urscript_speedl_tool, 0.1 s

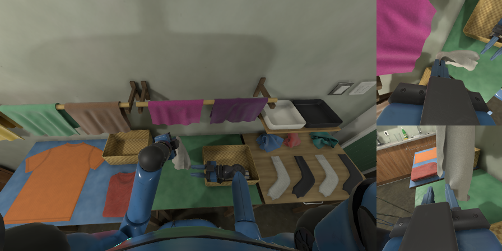R 27 753 289, -96 25 12, 13 0 99, 30. L -68 545 346, 17 69 71, 29 65 -70, 2. Base. Head -3 52. Camera 1704, 0 78 62, 100 0 0

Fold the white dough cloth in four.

speedl(in_tool([-0.002, -0.011, 0.055, 0.00, 0.00, 0.00]), a=5) # right
rq_move(174) # right
speedl(in_tool([0.000, 0.000, 0.000, 0.00, 0.00, 0.00]), a=5) # left
rq_move(255) # left
set_base([0.000, 0.000, 0.00])
set_head([0.00, 0.00])
